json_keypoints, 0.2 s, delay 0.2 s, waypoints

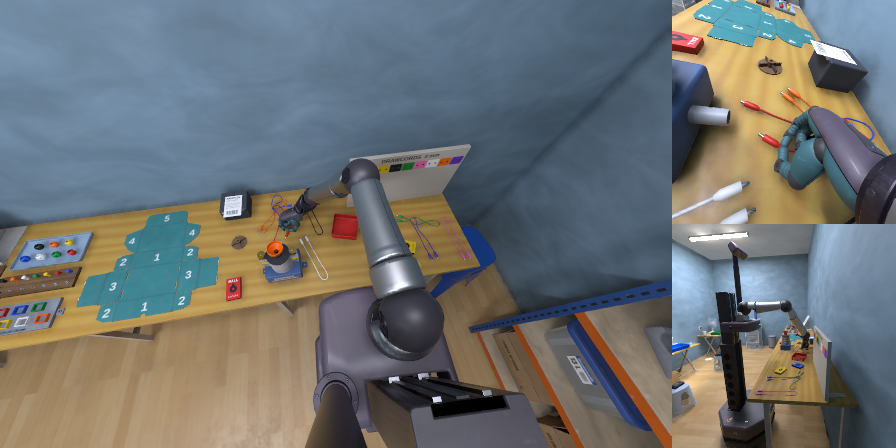R 534 314 -5, -31 10 -95, 31 95 0, 0, tips 18 36 105, 20 48 107, 6 43 66, -10 41 59, -21 40 53. Base. Camera 10 148 903, 51 -5 -86, -10 -99 0
{"arm": {"points": [571.4, 301.6, 108.3, 531.0, 304.1, -5.1, 537.2, 323.1, -5.1], "thumb": [18.0, 35.8, 105.3], "index": [19.6, 48.4, 107.1], "middle": [6.3, 43.4, 65.9], "ring": [-9.7, 40.5, 58.5], "little": [-21.3, 39.9, 53.1]}, "base": [0.0, 0.0, 0.000]}

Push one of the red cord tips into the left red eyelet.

{"arm": {"points": [570.8, 300.6, 178.4, 531.0, 304.1, 64.8, 537.2, 323.1, 65.0], "thumb": [20.0, 56.0, 94.0], "index": [24.2, 30.9, 92.9], "middle": [6.3, 45.3, 61.5], "ring": [-10.2, 42.7, 55.0], "little": [-21.6, 41.8, 50.1]}, "base": [-0.8, 0.2, 0.000]}
